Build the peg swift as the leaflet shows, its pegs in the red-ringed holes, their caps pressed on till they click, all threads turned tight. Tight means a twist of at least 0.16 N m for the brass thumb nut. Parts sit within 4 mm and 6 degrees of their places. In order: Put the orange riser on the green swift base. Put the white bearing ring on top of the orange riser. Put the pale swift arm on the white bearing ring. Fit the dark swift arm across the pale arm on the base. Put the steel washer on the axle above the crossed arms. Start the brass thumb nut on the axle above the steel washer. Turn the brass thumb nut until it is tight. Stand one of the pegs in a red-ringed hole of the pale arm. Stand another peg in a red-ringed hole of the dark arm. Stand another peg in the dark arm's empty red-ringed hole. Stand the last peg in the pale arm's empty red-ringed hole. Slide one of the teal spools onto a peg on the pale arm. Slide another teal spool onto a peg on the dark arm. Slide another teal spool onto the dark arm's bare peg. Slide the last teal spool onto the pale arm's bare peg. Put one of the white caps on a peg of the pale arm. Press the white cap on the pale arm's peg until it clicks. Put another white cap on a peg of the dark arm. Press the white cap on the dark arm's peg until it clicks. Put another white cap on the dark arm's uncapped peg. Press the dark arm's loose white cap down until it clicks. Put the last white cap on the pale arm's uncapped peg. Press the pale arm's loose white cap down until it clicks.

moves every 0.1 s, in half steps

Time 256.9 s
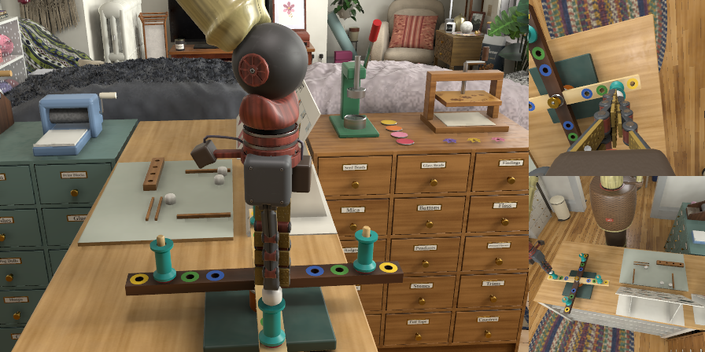C521 R499602415499600506487506401000e425464443

R497490505498500499500
R496486507494500499500
R497482510491500500500
R496476512491500500500
R497474510
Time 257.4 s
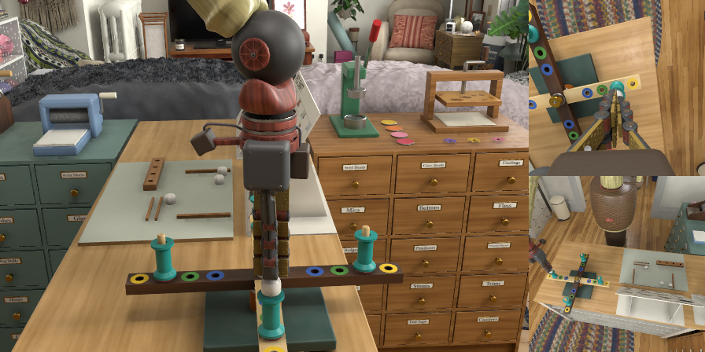C521 R499598416500600501487501401000e425460446

R498478504496500498500
hold
hold
hold
hold
